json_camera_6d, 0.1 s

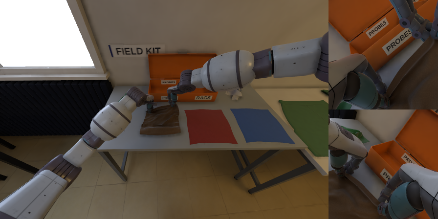R 58 -35 792, 1 75 66, -34 -61 71, 0, tips 24 55 151, 30 71 154, 6 66 152. L -102 3 854, 1 68 73, -17 72 -67, 0, tips 21 -49 155, 30 -66 156, 5 -63 156. Base. Head 0 45. Camera 1449, 0 -71 -71
{"right": {"position": [0.058, -0.035, 0.792], "rotation": [-0.939, 0.236, -0.252, -0.345, -0.613, 0.711], "gripper": 0.000, "thumb": [0.024, 0.055, 0.151], "index": [0.030, 0.071, 0.154], "middle": [0.006, 0.066, 0.152]}, "left": {"position": [-0.102, 0.003, 0.854], "rotation": [0.985, 0.122, -0.121, -0.171, 0.721, -0.671], "gripper": 0.000, "thumb": [0.021, -0.049, 0.155], "index": [0.030, -0.066, 0.156], "middle": [0.005, -0.063, 0.156]}, "base": [0.000, 0.000, 0.000], "head": [0.001, 0.786]}

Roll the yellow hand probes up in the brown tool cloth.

{"right": {"position": [0.058, -0.035, 0.792], "rotation": [-0.939, 0.236, -0.252, -0.345, -0.613, 0.711], "gripper": 0.000, "thumb": [0.025, 0.075, 0.141], "index": [0.029, 0.053, 0.147], "middle": [0.007, 0.061, 0.150]}, "left": {"position": [-0.102, 0.004, 0.855], "rotation": [0.985, 0.122, -0.121, -0.172, 0.721, -0.671], "gripper": 0.000, "thumb": [0.023, -0.073, 0.146], "index": [0.029, -0.048, 0.149], "middle": [0.006, -0.054, 0.152]}, "base": [0.000, 0.000, 0.000], "head": [0.001, 0.786]}
